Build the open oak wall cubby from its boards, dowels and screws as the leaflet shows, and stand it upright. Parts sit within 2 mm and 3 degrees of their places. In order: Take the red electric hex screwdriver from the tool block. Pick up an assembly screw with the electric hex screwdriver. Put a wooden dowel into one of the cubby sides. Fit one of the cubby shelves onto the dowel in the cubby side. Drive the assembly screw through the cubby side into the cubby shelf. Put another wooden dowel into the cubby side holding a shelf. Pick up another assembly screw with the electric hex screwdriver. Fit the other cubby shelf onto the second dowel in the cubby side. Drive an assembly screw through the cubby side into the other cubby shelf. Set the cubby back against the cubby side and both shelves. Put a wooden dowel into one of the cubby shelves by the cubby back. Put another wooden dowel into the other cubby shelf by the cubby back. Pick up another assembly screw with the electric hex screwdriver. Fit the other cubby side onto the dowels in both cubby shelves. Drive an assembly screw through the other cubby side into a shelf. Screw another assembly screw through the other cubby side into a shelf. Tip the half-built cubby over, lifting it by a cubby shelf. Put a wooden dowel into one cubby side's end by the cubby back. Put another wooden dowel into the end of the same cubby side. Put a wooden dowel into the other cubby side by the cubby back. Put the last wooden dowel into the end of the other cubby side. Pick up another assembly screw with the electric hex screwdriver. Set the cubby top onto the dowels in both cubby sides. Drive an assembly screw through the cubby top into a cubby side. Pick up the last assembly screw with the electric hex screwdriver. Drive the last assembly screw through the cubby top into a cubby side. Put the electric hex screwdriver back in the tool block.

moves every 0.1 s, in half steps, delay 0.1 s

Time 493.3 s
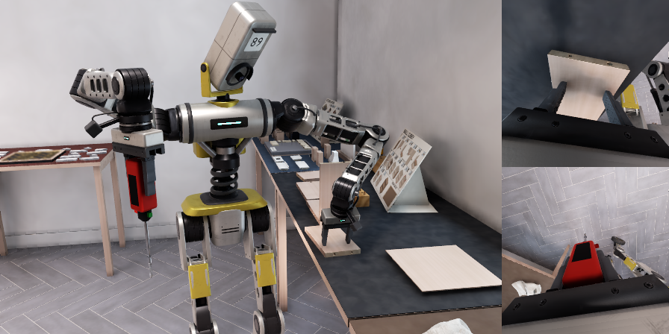C515 R439573466500600500423500563042e398524524 L558658583495594534401500485068e597581622

L440534493
L448532493
L463528494
L477524499
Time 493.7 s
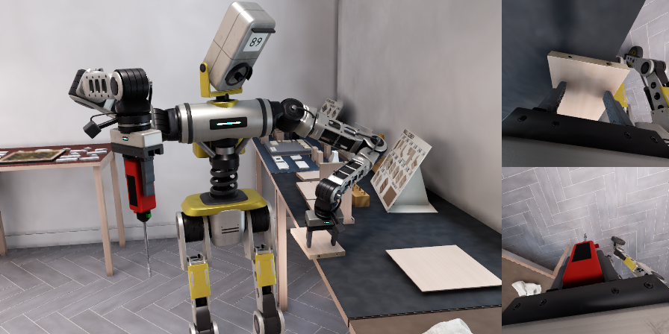C515 R439573466500600500423500563042e398524524 L546658579496594534401500487070e594588615

L487524502
hold
L492524503
hold
hold
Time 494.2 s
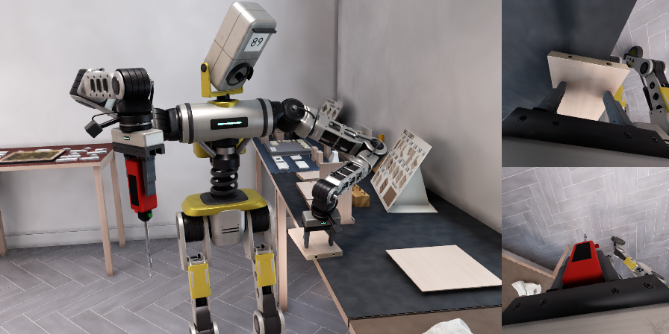C515 R439573466500600500423500563042e398524524 L545658579497594535401501486070e593590613

L496498505500500500500e503494497
L504472501
L532456488500500497500
L556458475
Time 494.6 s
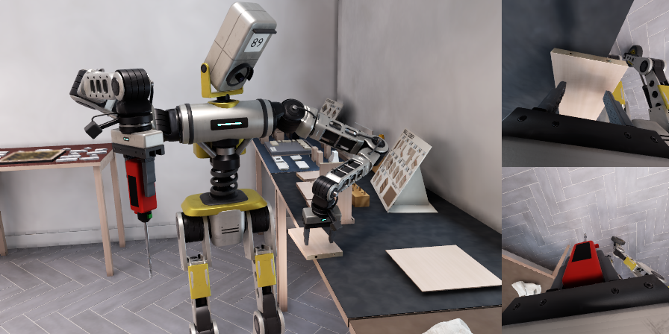C515 R439573465500600501423500563042e398524524 L546654579497594535401501487070e594588613

L578470464
L589480458
L592482455
L592484458
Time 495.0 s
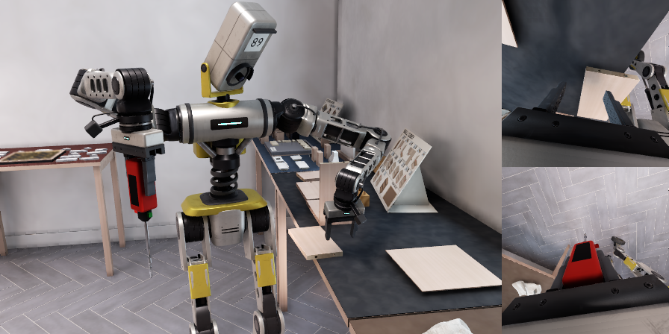C515 R439573465500600500423500563042e398524524 L563647571497594535401502487070e597582615

L590484456
L592484455
L592484455
L590484456
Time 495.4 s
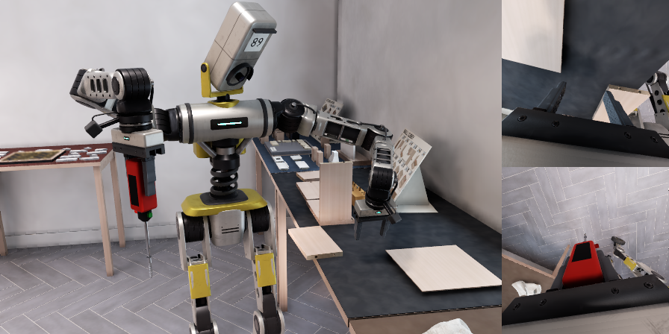C515 R439573465500600500423500563042e398524524 L584643561497594535401501486070e597579612

L590484456
L590484456
L588486457
L581486461
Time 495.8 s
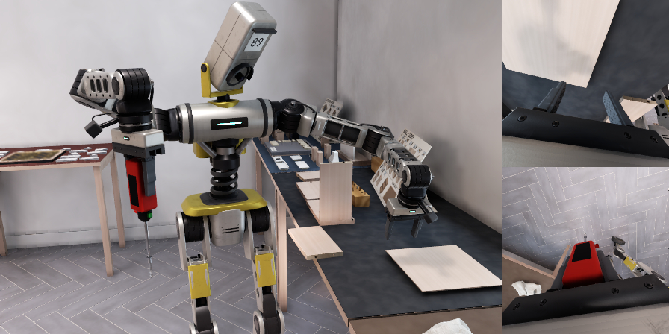C515 R439573465500600500423500563042e398524524 L604639551496594535401501486070e596579604

L562490471
L541494480
L520498489
hold
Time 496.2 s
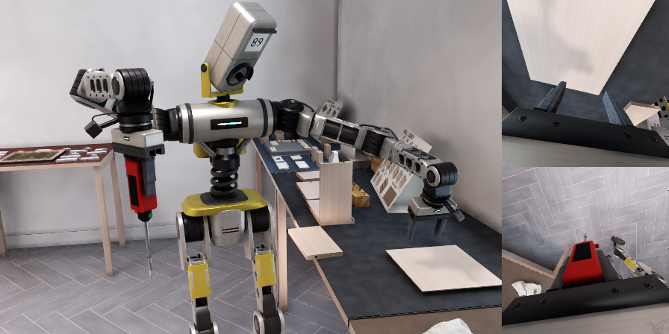C515 R439573465500600500423500563042e398524524 L616637545497594535401501486070e593578594

hold
L502500501
B500500501
L500500500 B496500506
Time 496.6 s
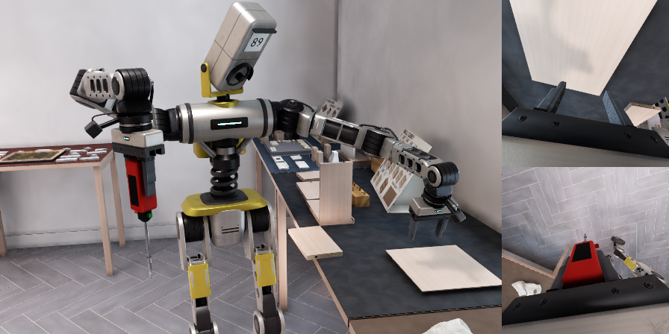C515 R439573465500600501423500563042e398524524 L616637545497594535401502487070e593578593

B488500517
B479500530
R503494505 L502500507 B471499541
B464498550
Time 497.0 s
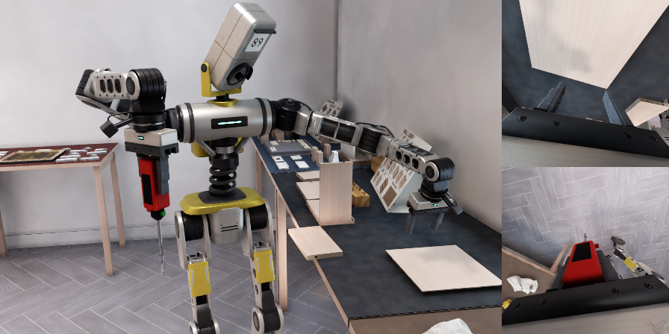C515 R447573470500600501419500558042e401524525 L618637561495594535402502480070e593578604

R502498501 B459498559
L499498502 B454497566
B451497571
R500496503 B449496574
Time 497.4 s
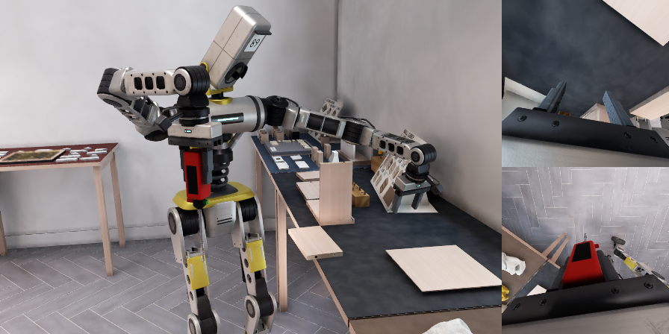C515 R468573486500600501409499542042e412524531 L619637608488594533408502462070e586578643

L499500502 B448496575
B448496575
B451497572
B455497566
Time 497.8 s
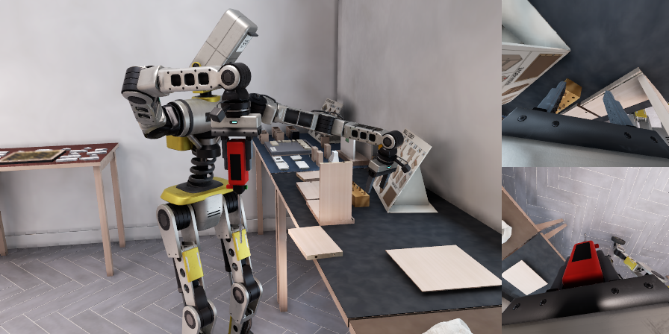C515 R489573511500600500402499520042e423524541 L607637664481594529419502442070e567578691

B459498559
B465498551
R498498499 B472499541
R500500497 L501500496 B479499530
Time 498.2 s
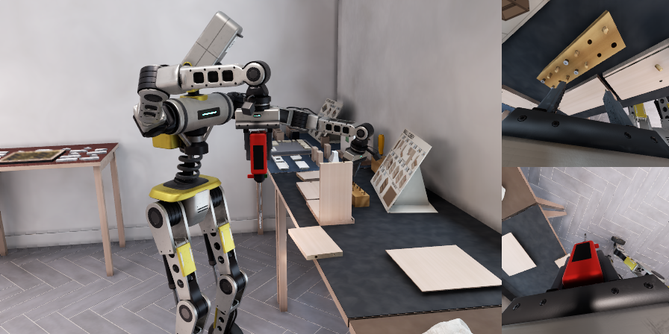C515 R500573532500600500400500502042e431524551 L589637704477594525430502428070e544578725

R498500496 B487500518
hold
R500500497 L503500497
hold
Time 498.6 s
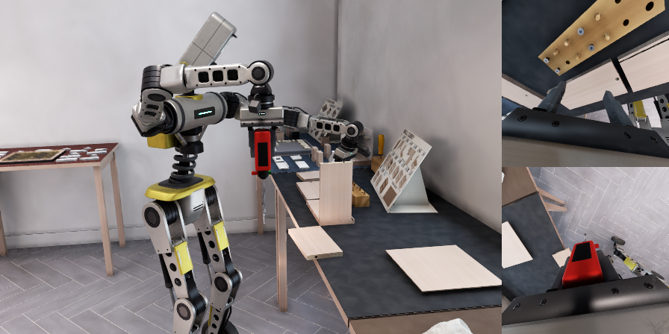C515 R502573537500600500400500498042e432524555 L584637713475594524434502425070e535578735

hold
hold
hold
hold
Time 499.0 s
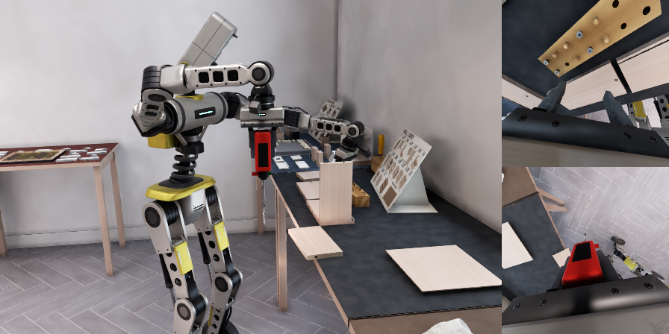C515 R502573537500600500400500498042e432524554 L584637712475594525433502425070e536578734

hold
L500498500
L501484496494504495500
L503468487488510490500
L497456473482518482500
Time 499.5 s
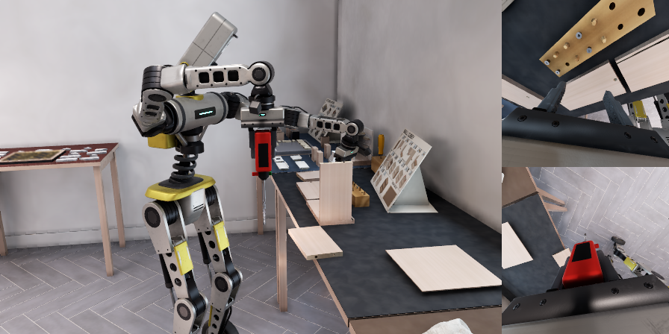C515 R502573537500600500400500498042e432524554 L585635711478595522432502427070e535578736

L485450456476526476500
L469456441474530472500
L458466429474532469500
L447480423476534469500
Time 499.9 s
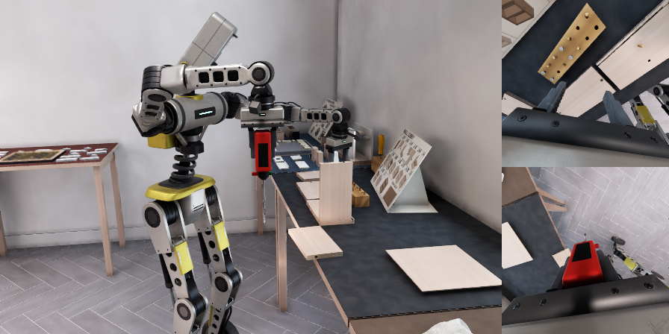C515 R502573537500600500400500498042e432524555 L580625701501600507419505442070e530574747

L440490419479534469500
L436498418481534470500
L437504420482534469500
L436510421485532469500
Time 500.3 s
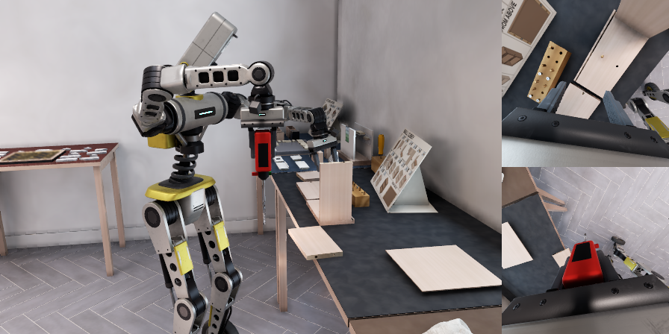C515 R502573537500600500400500498042e432524555 L567623683524596489409518463070e525573755

L436514421488532468500
L437518422489530467500e506528481
L437522422490530465474e508538472
L439524424492530464500
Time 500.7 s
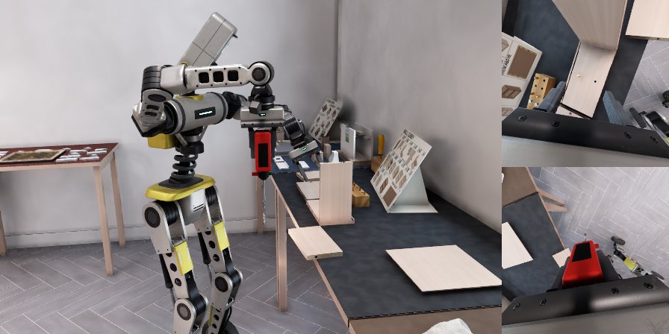C515 R502574537500600500400500498042e432524555 L553626666543586472410540482070e525577754

L439526427493528462500
L441528428494526461500
L442532426494524458500
L445536426494524455500
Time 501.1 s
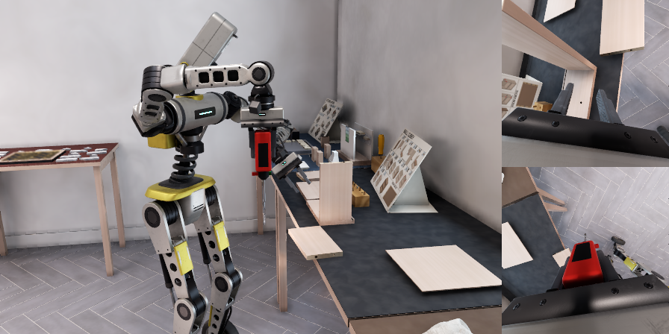C515 R502573537500600500400500498042e432524555 L539633649558569458423564498044e525591744

L448540429494524455500
L451542431494522452500e472562444
L454546434495520451500e470554443
L460550439493518449500e465550446
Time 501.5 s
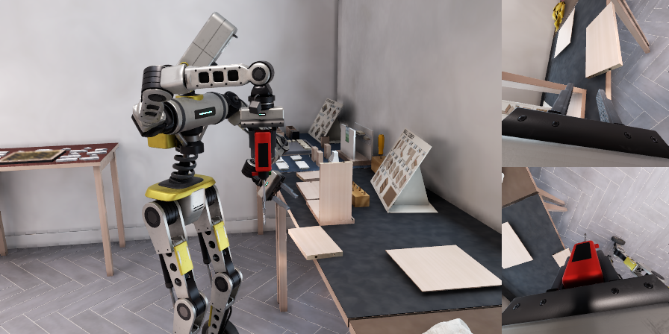C515 R502573537500600500400500498042e432524555 L527642633570544444450586506044e520607731

L469554447492516451500e465544449
L480556456491514452500
L490554465490512457500
L498544477492510467500
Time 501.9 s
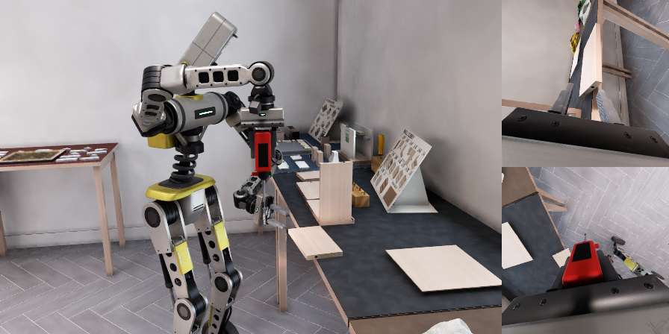C515 R502573537500600500400500498042e432524554 L521655622574513434485599504044e512618719

L503530490494506476500
L503516497496502489500
hold
L502500501500500500500
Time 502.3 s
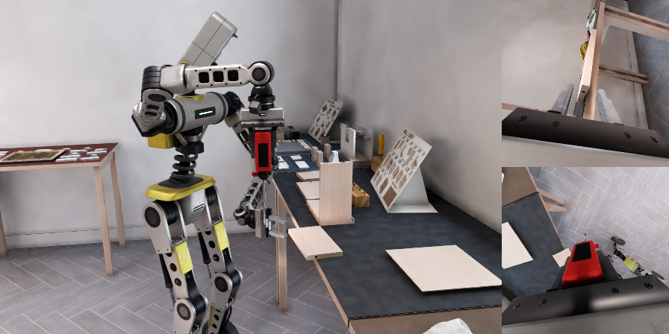C515 R502573537500600500400500498042e432524554 L521660620572500431500600500044e507621713

hold
L504500498
L515500489
L527500475
L537500466
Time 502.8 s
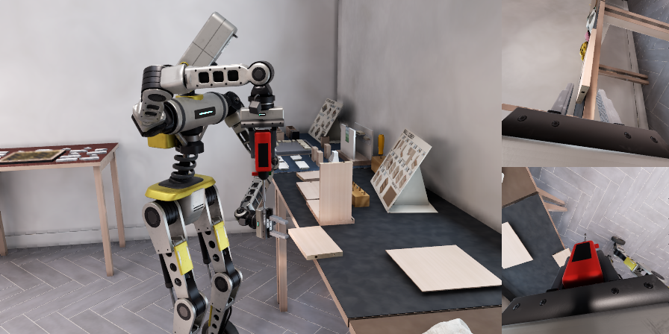C515 R502573537500600500400500498042e432524555 L523660619572500431500600500044e508621712

L542500460
L537500466
L528498474
L515498486
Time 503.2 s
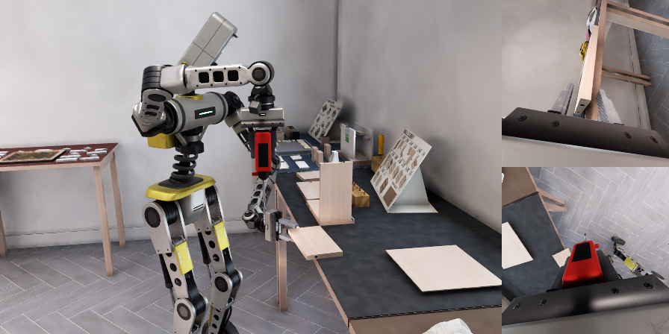C515 R502573537500600500400500498042e432524555 L531661611572500431500600500044e509620706

L504500495
hold
L500500500501500498460
L499500502501500498460e507496498
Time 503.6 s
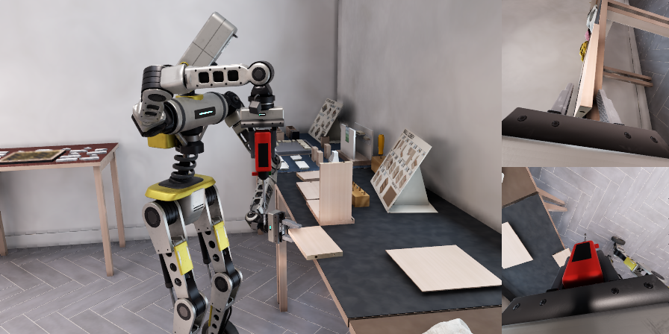C515 R502573537500600500400500498042e432524555 L533660609572500431500600500044e509620704

L499500502500500500462
L502500501
hold
hold
L502482501
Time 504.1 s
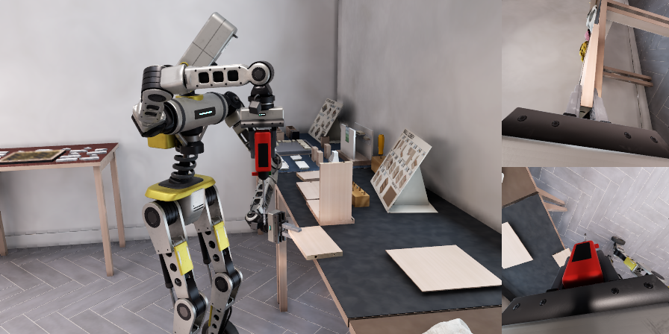C515 R502573537500600500400500498042e432524555 L533660609572500431500600500016e510619704

L500464503499502504500
L499456504495504515500
L499458510492506525500
L501460511490506531500
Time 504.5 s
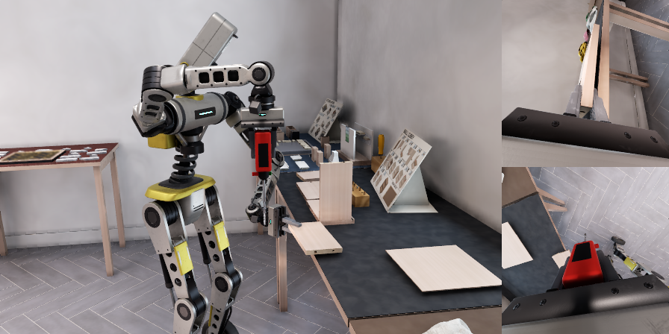C515 R502573537500600500400500498042e432524555 L533655610571505430494600501016e513617708

L500464513490504533500
L498468514490504533500
L500468516490504533500
L500466518491502535500e524470534
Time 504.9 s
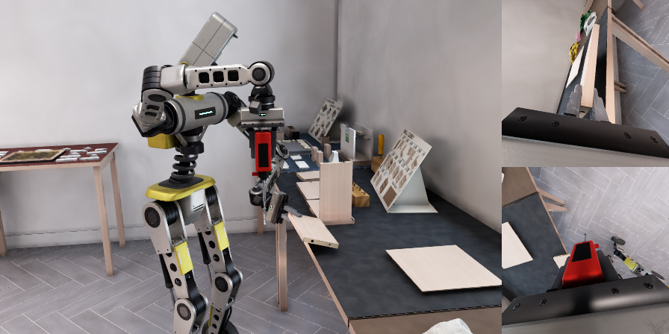C515 R502573537500600500400500498042e432524555 L533648613565519426468595496016e518612717

L500466518491500535500
L500466518494500534500
L501466520494500534500
L502466523494498534500
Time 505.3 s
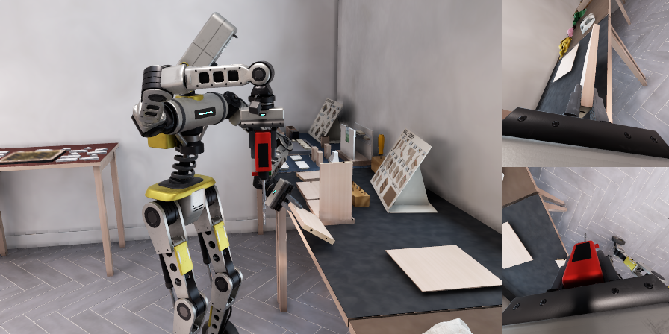C515 R502573537500600500400500498042e432524555 L533641617557533425443582493016e524605725

L500468524494496534500
L500466524494496534500
L500466524496496536500
L502466525497494534500
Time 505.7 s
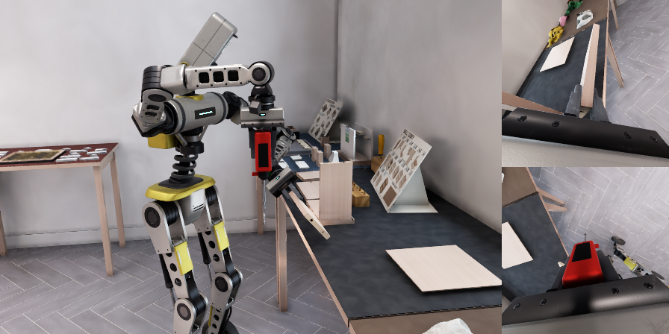C515 R502573537500600500400500498042e432524555 L533634622547546425422562489016e527598732

L502468528498492536500e513456527
L501468530500492534500e512454526
L501468530500492534500e506456529
L501468530500490534500e504460530
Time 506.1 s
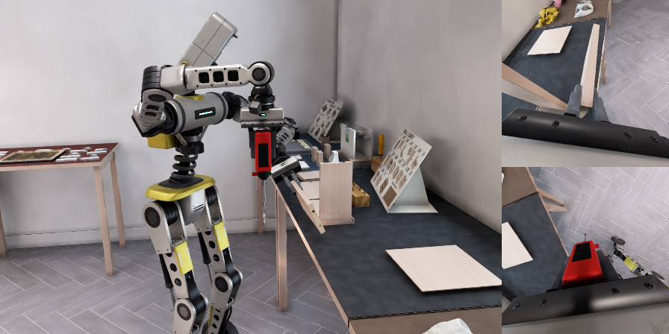C515 R502574537500600500400500498042e432524555 L533627628536559428409538485016e530588738

L501468533503488534500e502460528
L500470534503488534500e498462527
L500470534503488534500e495462530
L498472536504486532500
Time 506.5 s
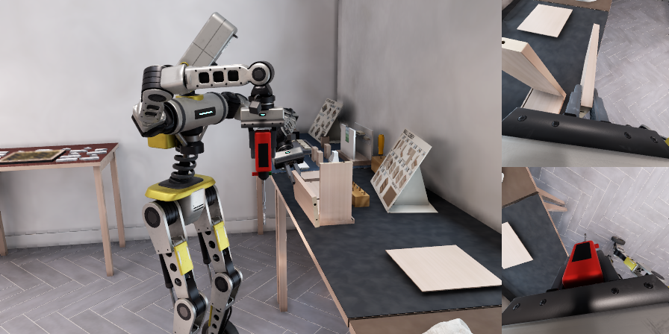C515 R502573537500600500400500498042e432524555 L533620635525569432403513478016e531579744

L500472534507486532500
L497476534507486532500
L497476534507486532500
L496476536508484531500
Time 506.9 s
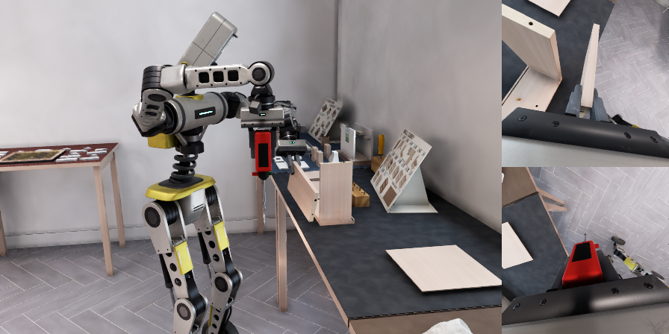C515 R502573537500600500400500498042e432524554 L533614643512578438406490468016e530572749

L496476536509484529500
L493478536511484530500
L494480537512482529500
L493482536512482529500
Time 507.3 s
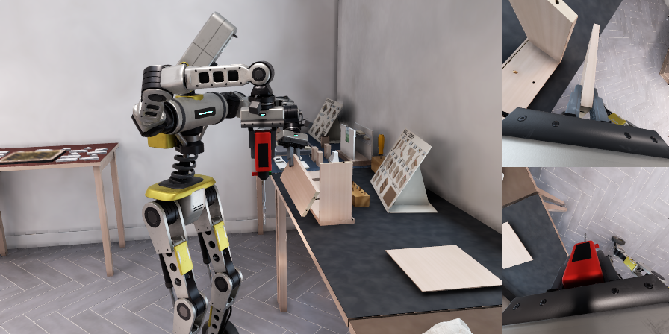C515 R502573537500600500400500498042e432524554 L532610651499584446415471456016e528567753

L493480533513482527500
L491482535516482527500
L490484533516484527500
L490484533515482526500
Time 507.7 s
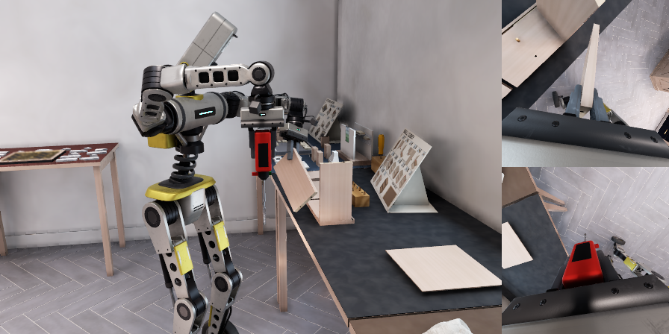C515 R502573537500600500400500498042e432524554 L530606659487589456430460440016e527565755

L490486533518482526500
L488486532519482524500
L487486531520482523500
L487486531520480523500
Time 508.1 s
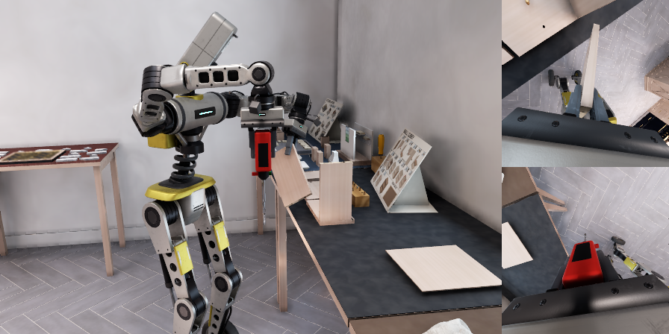C515 R502573537500600500400500498042e432524554 L527603666474591466448458426016e527564755

L487488531520482523500
L487488531523482522500
L485488529524482521500
L484490528524482518500
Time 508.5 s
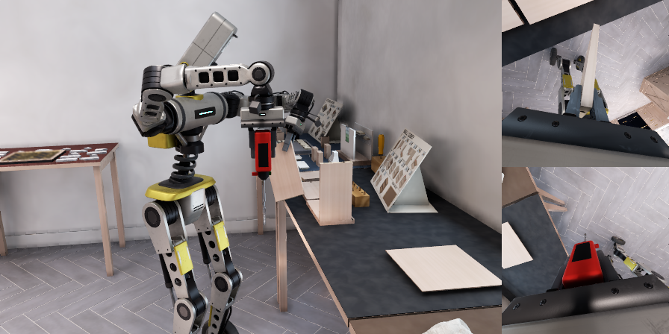C515 R502573537500600500400500498042e432524554 L525600673463590478467464413016e527563755

L484490528526482519500
L484490528527482518500
L484490528527484515500
L484490528527484515500e503490497
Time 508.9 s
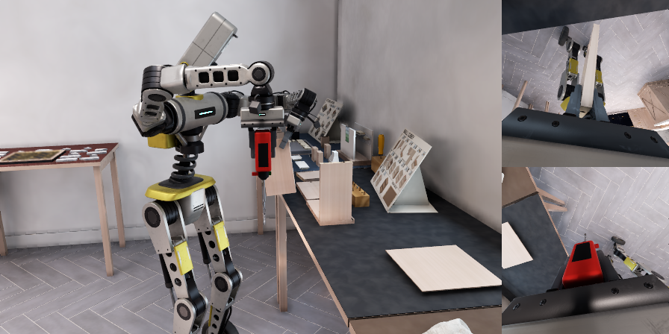C515 R502573537500600500400500498042e432524554 L521598680452587490484480403016e528563754

L485490524524484515500
L490492518519488511500
L492496512515492507500
L495498506
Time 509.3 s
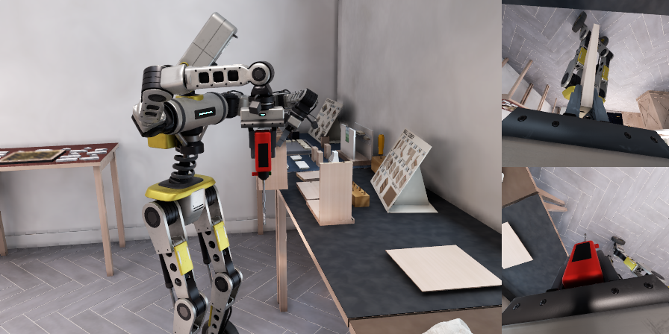C515 R502573537500600500400500498042e432524555 L518597685444583500496497400016e528562753

L497498503
hold
L500498500
hold
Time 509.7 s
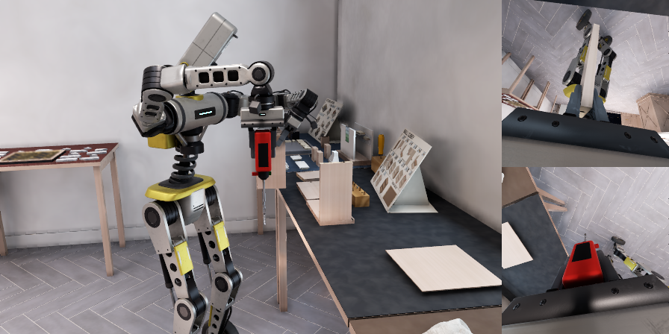C515 R502573537500600500400500498042e432524555 L517596686443582501498500400016e528562754

hold
B504500501
B514500505
B527500509
B540501514
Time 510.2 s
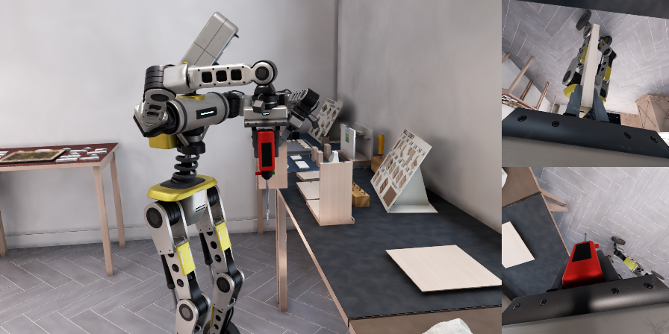C515 R506573536500600500400500497042e435524553 L520596685443582501498500400016e530562753

B551501517
B557501519
B559501520
B556501520
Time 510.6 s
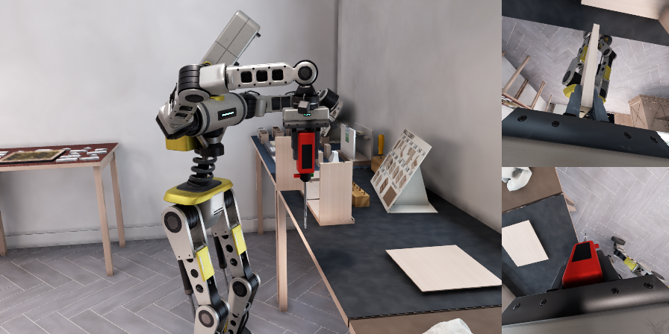C515 R533573528500600500400500491042e459524543 L539596678443582498504500400016e544562747

B550501518
B541500514
B530500510
B516500505
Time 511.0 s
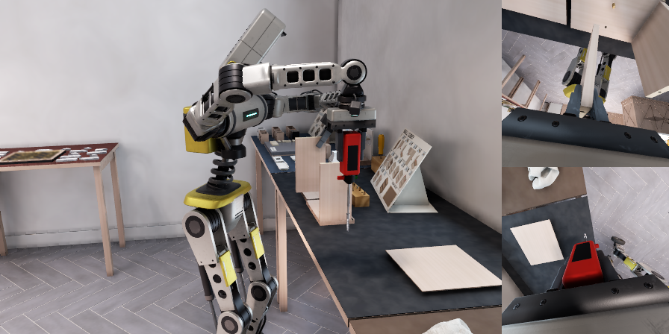C515 R559574523499600500401499486042e485524533 L557597672443582495509500400016e559562741

hold
hold
hold
hold
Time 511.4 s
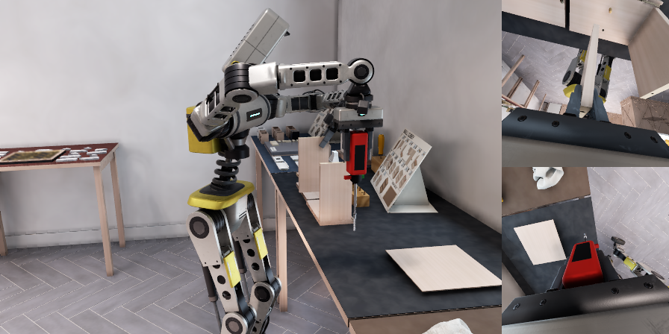C515 R561573523500600500401500486042e490524531 L558596672444582495509500400016e562562740

hold
hold
hold
L512508495500500500500
L527520487
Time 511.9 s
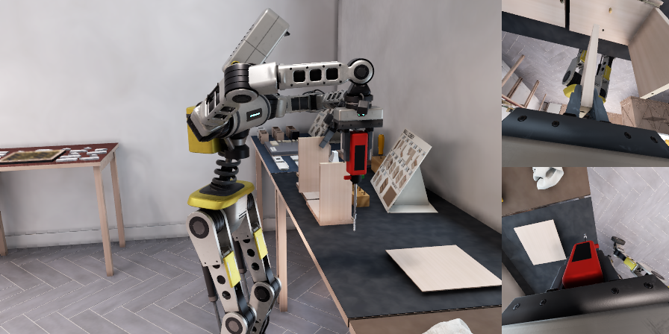C515 R561573522500600500401500486042e490524531 L558596672443582495509500400016e561562740

L542530478
L551538475
L542534478
L530524484
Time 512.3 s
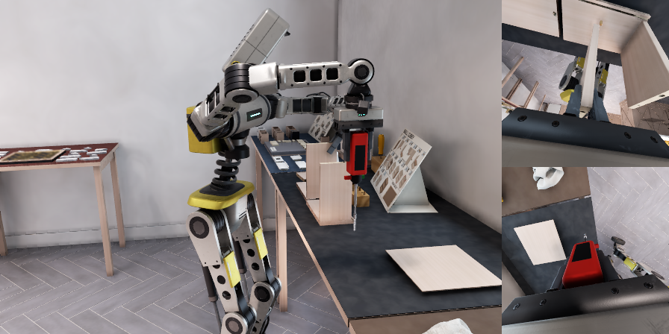C515 R561573522500600500401500486042e490524531 L567603668444582495509500400016e566564735

L515510492
L504502498
hold
hold
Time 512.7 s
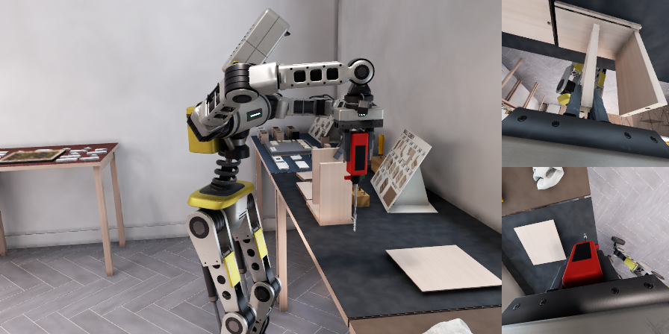C515 R561573522500600500401500486042e490524531 L571607665444582495509500400016e568566732

hold
hold
hold
L499496502
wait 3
L500508500500498503500
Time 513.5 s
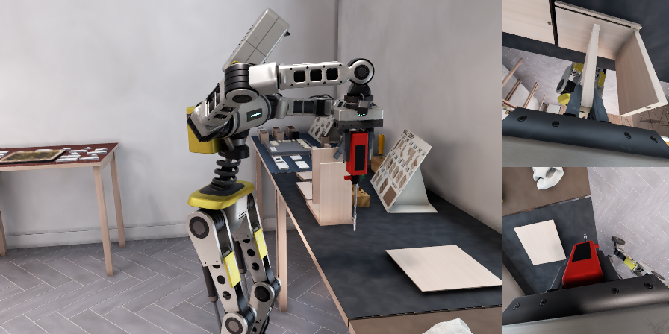C515 R561573522500600500401500486042e490524531 L571606665444582495509500400016e568566732

L500516497
L500520497
L500518500
L499512502
